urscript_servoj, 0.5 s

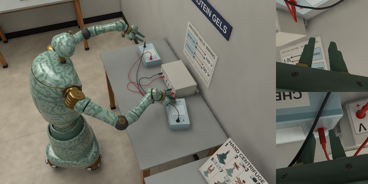R joints 74 47 -55 80 55 -65 59, 747 -369 85, 76 -9 -64, 12 99 1, 27. L joints 94 35 -63 71 87 -60 -8, 781 196 220, 73 -39 -57, 65 65 39, 27. Torso joints 204. Base. Camera 53 -1276 1495, 27 59 -76, 90 -43 -1
servoj([1.2875, 0.8131, -0.9647, 1.3989, 0.9682, -1.1363, 1.0261]) # right
rq_move(192) # right
servoj([1.6367, 0.6122, -1.0942, 1.2454, 1.5113, -1.0458, -0.1407]) # left
rq_move(192) # left
set_torso([0.204])
set_base([0.000, 0.000, 0.0000])

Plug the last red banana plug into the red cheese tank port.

servoj([1.3260, 0.9490, -0.9378, 1.6733, 1.1101, -1.3598, 1.0763]) # right
servoj([1.6359, 0.6121, -1.0940, 1.2449, 1.5115, -1.0452, -0.1416]) # left
set_base([0.000, 0.000, 0.0001])
